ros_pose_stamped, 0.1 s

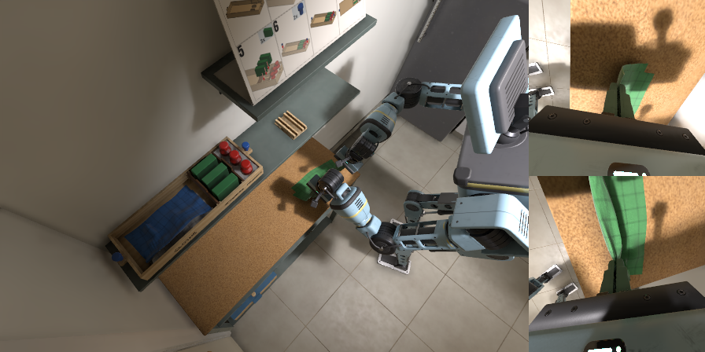R 540 68 778, 31 11 -95, 91 -32 26, 2. L 591 225 777, 25 -5 -97, 92 -31 25, 2. Base. Camera 521 746 1978, 23 -38 -90, -90 -43 -4
right_pose: {position: {x: 0.5398, y: 0.0681, z: 0.7783}, orientation: {x: 0.798, y: 0.579, z: 0.157, w: 0.047}}
right_gripper: {position: 0.0019}
left_pose: {position: {x: 0.5908, y: 0.2249, z: 0.7767}, orientation: {x: 0.806, y: 0.578, z: 0.086, w: 0.093}}
left_gripper: {position: 0.0023}
base: {forward: 0.0000, left: 0.0000, turn_left: 0.000}

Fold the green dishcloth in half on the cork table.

right_pose: {position: {x: 0.5444, y: 0.0658, z: 0.8078}, orientation: {x: 0.788, y: 0.579, z: 0.188, w: 0.092}}
right_gripper: {position: 0.0000}
left_pose: {position: {x: 0.5953, y: 0.2224, z: 0.8063}, orientation: {x: 0.796, y: 0.577, z: 0.124, w: 0.134}}
left_gripper: {position: 0.0000}
base: {forward: -0.0001, left: 0.0001, turn_left: 0.000}
